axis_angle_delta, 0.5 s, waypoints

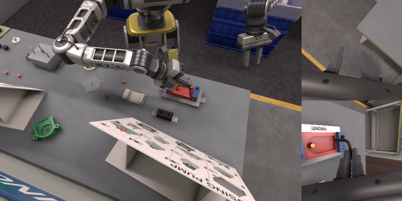R 470 52 117, 12 80 -59, 12 58 81, 4. L 395 346 101, 40 14 -90, 0 -99 -16, 34. Base. Camera 838 -137 673, -50 6 -86, 16 99 -2

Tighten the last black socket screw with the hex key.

right position: -0.9 -5.2 -0.8; rotation: 0.26 -0.06 0.96 26.8; gripper: 0.0
left position: 0.0 0.0 0.0
base: 0.0 0.0 0.0
